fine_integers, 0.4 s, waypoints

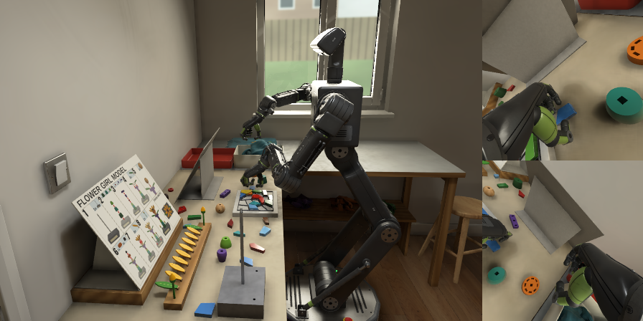R 396 -299 966, 1 0 -100, 95 32 1, 21, tips 16 21 107, 17 72 108, 6 43 74, -10 40 66, -22 39 60. L 374 -89 779, 0 0 -100, -100 2 0, 20, tips 16 -23 106, 17 -72 107, 6 -44 75, -10 -40 66, -22 -39 60. Base. Camera 249 1473 1438, 11 -94 -31, -99 -11 -2
39594,-29945,96571,18319,25491,125,2113,1623,2145,10672,1690,7184,10793,617,4332,7423,-1033,4020,6569,-2169,3887,5962,37406,-8898,77898,-21984,22439,44,2036,1636,-2251,10605,1687,-7194,10724,647,-4379,7451,-1003,-4007,6610,-2159,-3914,5955,0,0,0

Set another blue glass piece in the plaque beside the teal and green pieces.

39589,-29914,96584,18312,25483,105,2159,1670,2140,10712,1652,7176,10789,619,4322,7358,-1036,4019,6550,-2104,3892,5907,37386,-8910,77092,-21979,22444,21,1852,1687,-2496,10606,1688,-6947,10722,648,-4380,7462,-1031,-4021,6657,-2102,-3916,6027,1,-4,-2
